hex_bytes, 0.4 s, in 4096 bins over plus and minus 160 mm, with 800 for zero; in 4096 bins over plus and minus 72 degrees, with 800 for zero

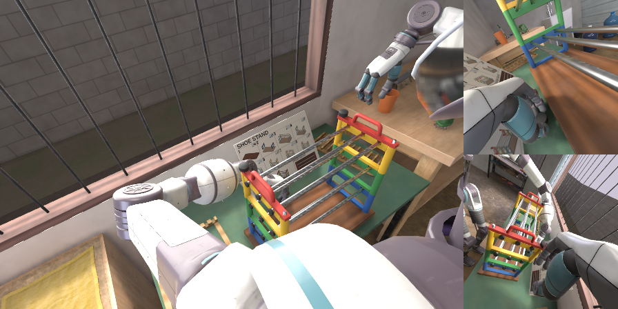R 447 485 764, 1 100 0, -97 1 -25, 38, tips 21 29 153, 34 87 155, 9 88 154. L 86 893 648, 7 99 -13, -89 0 -45, 24, tips 22 -37 153, 34 -82 154, 9 -81 154. Base. Camera 918, -9 67 74, 99 13 0

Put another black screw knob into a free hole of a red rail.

800800800800800800AF080080080080080080080080080082B7FE6D6800800800EC6800800800800800800800800800800800800
